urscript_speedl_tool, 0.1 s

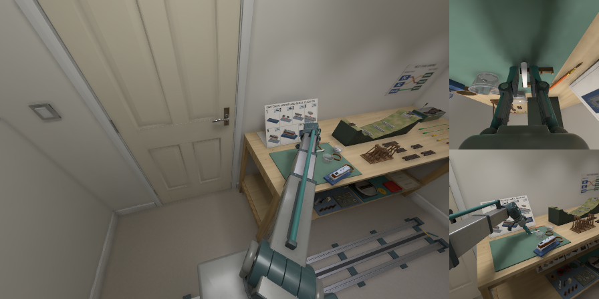R 605 720 732, 46 88 11, -24 0 97, 17. Base. Camera 756, 0 70 72, 100 0 0

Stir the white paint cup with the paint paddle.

speedl(in_tool([0.000, 0.000, 0.000, 0.00, 0.00, 0.00]), a=5)
rq_move(194)
set_base([0.000, 0.000, 0.00])
